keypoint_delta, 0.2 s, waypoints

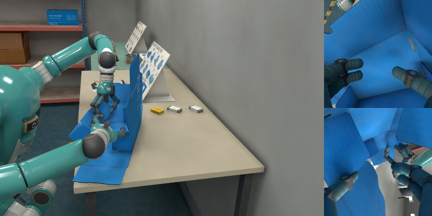R -173 480 995, 7 16 99, -93 -34 12, 71, tips 0 -44 146, 12 44 146, -12 44 146. L -225 517 1168, -3 98 -18, 58 16 80, 46, tips 0 31 130, 12 -31 131, -12 -32 132. Base. Camera 591, 1 38 93, 100 -3 0

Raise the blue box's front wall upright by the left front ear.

R501508500502505499493495500t500493500i500499501m500500501 L466487513469500481502491484t500496505i500506499m500508496 B500500500
